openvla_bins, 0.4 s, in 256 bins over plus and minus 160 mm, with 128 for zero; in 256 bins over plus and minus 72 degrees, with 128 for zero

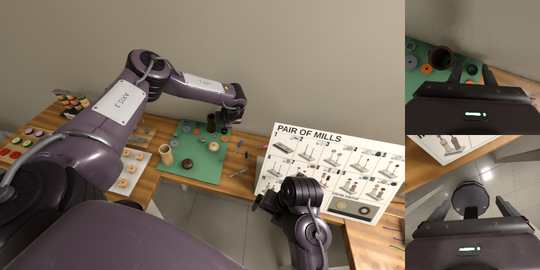R 222 265 546, 0 65 76, 84 41 -36, 110. L 110 -63 836, 1 12 99, 100 1 -1, 45. Base. Head 33 49. Camera 677, 0 -65 -76

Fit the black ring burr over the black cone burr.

128 128 128 128 128 128 255 128 129 130 128 128 128 105 128 128 128 128 128
